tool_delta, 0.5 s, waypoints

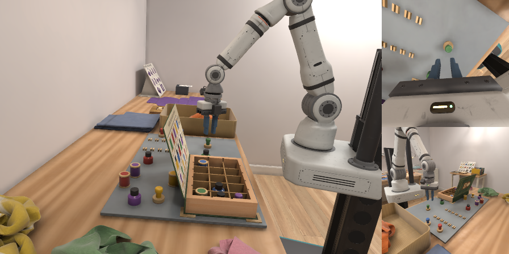R 96 311 1001, 0 100 -1, 88 0 47, 24. Camera 402, 2 29 96, 100 -7 0

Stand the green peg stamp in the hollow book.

R522510508500500500500
